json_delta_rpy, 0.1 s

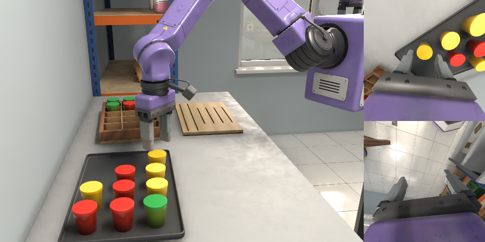R 383 -398 301, 0 0 -100, 0 100 0, 94. L 161 656 90, 0 0 -100, -38 92 0, 56. Base. Camera -525 1014 425, 79 -50 -35, -53 -85 -1

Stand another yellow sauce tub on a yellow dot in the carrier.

{"left": {"position": {"x": 0.0, "y": 0.1, "z": -8.1}, "rotation": {"roll": -0.2, "pitch": 0.1, "yaw": 0.2}}}
